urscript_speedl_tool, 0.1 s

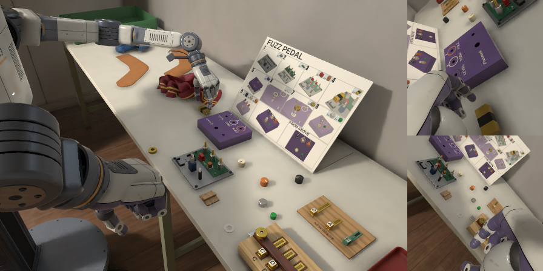R -99 363 282, 0 100 0, 64 0 77, 11, tips 15 29 124, 15 65 126, 6 44 74, -10 40 66, -21 39 60. L 8 585 999, 0 100 0, -57 0 82, 42, tips 15 -8 124, 15 -86 125, 7 -43 74, -10 -40 66, -21 -39 59. Base. Camera 627, 1 60 80, 100 -1 0

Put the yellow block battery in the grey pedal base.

speedl(in_tool([0.000, 0.000, 0.000, 0.00, 0.00, 0.00]), a=5) # right
rq_move(227) # right
set_thumb([0.000, 0.000, 0.000]) # right
set_index([0.000, 0.000, 0.000]) # right
set_middle([0.000, 0.000, 0.000]) # right
set_ring([0.000, 0.000, 0.000]) # right
set_little([0.000, 0.000, 0.000]) # right
speedl(in_tool([0.004, 0.004, 0.065, 0.00, 0.00, 0.00]), a=5) # left
rq_move(144) # left
set_thumb([0.000, 0.000, 0.000]) # left
set_index([0.000, 0.000, 0.000]) # left
set_middle([0.000, 0.000, 0.000]) # left
set_ring([0.000, 0.000, 0.000]) # left
set_little([0.000, 0.000, 0.000]) # left
set_base([0.000, 0.000, 0.00])
